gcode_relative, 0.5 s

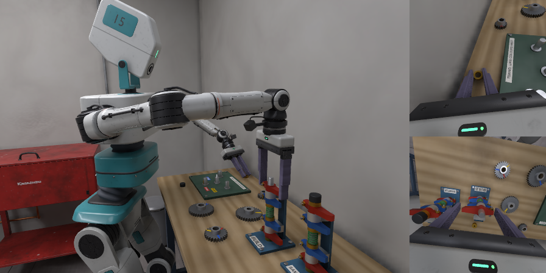R 582 -228 186, -1 0 -100, -40 91 1, 103. L 522 356 17, 50 -50 -71, -70 -71 0, 27. Base. Camera 482 -966 491, -13 97 -20, 99 13 -3

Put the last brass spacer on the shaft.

T1 G91 G1 X33.1 Y19.0 Z45.4
T2 G91 G1 X0.2 Y-0.6 Z4.3 A0.0 B0.0 C0.0 S0.5
